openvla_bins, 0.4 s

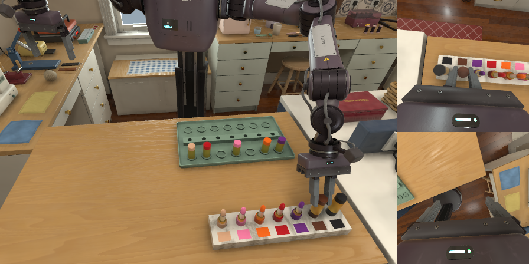R -447 -243 744, -1 75 66, -98 -13 13, 110. L 308 171 604, 5 98 21, -99 7 -10, 25. Base. Camera 1500, 1 -75 -66

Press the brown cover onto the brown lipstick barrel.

128 127 128 128 128 128 255 128 135 135 132 128 129 0 128 128 128
